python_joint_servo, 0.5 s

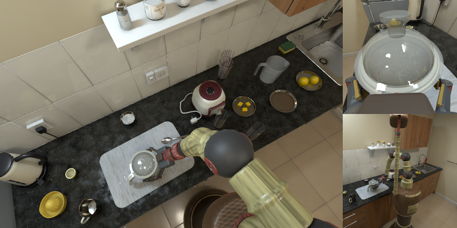R joints -21 14 69 82 99 52 -162, 424 386 79, -3 82 -57, 100 3 0, 119. Torso joints 406. Base. Camera 226 237 1062, 42 -5 -90, -23 -97 -5
arm.servo_j([-0.375, 0.243, 1.209, 1.431, 1.729, 0.900, -2.830])
arm.gripper.move(0.119)
torso.move(0.406)
base.move(0.000, 0.000, 0.000)

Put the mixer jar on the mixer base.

arm.servo_j([-0.375, 0.243, 1.209, 1.432, 1.728, 0.899, -2.829])
arm.gripper.move(0.109)
